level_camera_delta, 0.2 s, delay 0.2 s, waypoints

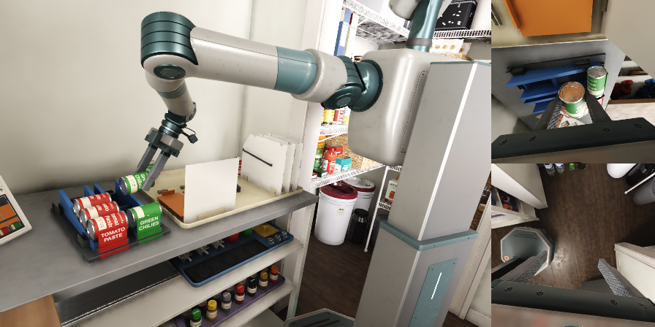R 835 325 1229, 0 100 0, 92 0 39, 128. L -286 329 785, -39 87 -32, 71 6 -70, 53. Base. Camera 467, 3 29 96, 100 -10 0

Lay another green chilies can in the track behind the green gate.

R500500501 L490542494499498511490 B500500500
